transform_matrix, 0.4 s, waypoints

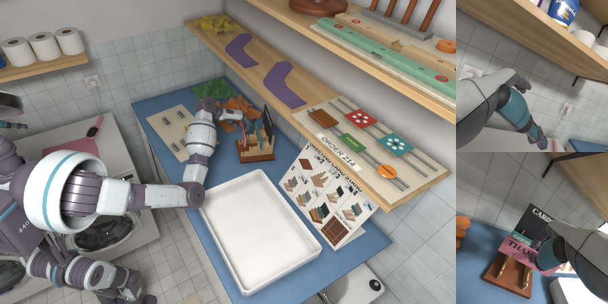R 755 -560 177, 8 -27 -96, 27 -92 28, 0, tips 24 65 148, 29 84 155, 7 86 154. L 501 545 291, 83 -42 -37, -54 -75 -37, 119, tips 21 14 152, 30 -130 154, 6 -130 154. Base. Camera -379 -734 1201, 67 14 -72, 20 -98 0
right matrix: 0.959 0.270 0.081 0.755 0.282 -0.920 -0.271 -0.560 0.002 0.283 -0.959 0.177; gripper: 0.000; thumb: 0.024 0.065 0.148; index: 0.029 0.084 0.155; middle: 0.007 0.086 0.154
left matrix: 0.126 -0.544 0.830 0.501 -0.510 -0.753 -0.416 0.545 0.851 -0.370 -0.372 0.291; gripper: 0.119; thumb: 0.021 0.014 0.152; index: 0.030 -0.130 0.154; middle: 0.006 -0.130 0.154
base: 0.000 0.000 0.000

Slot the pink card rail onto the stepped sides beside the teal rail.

right matrix: 0.964 0.254 0.077 0.764 0.266 -0.925 -0.273 -0.605 0.002 0.284 -0.959 0.156; thumb: 0.025 0.074 0.144; index: 0.029 0.075 0.153; middle: 0.007 0.082 0.153
left matrix: 0.126 -0.544 0.829 0.501 -0.510 -0.753 -0.416 0.545 0.851 -0.370 -0.372 0.291; thumb: 0.021 0.013 0.152
